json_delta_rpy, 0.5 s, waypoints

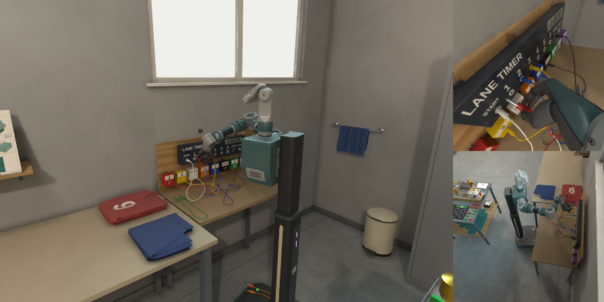R 618 -116 1034, 68 22 -70, 7 -97 -23, 9, tips 15 33 124, 24 57 126, 6 58 125, -10 43 55, -22 42 50. Base. Camera -601 1145 1556, 59 -76 -26, -79 -61 0

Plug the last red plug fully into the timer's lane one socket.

{"arm": {"position": {"x": -0.2, "y": -11.5, "z": -26.8}, "rotation": {"roll": 0.5, "pitch": 18.7, "yaw": -9.3}, "grip": 0.00, "thumb": {"thumb_x": 2.3, "thumb_y": 20.3, "thumb_z": -7.8}, "index": {"index_x": -2.9, "index_y": -12.0, "index_z": -4.1}, "middle": {"middle_x": -0.5, "middle_y": -8.0, "middle_z": -3.8}, "ring": {"ring_x": -0.2, "ring_y": 0.3, "ring_z": -0.2}, "little": {"little_x": 0.7, "little_y": -0.9, "little_z": 0.5}}, "base": {"forward": 0.1, "left": 0.0, "turn_left": 0.0}}
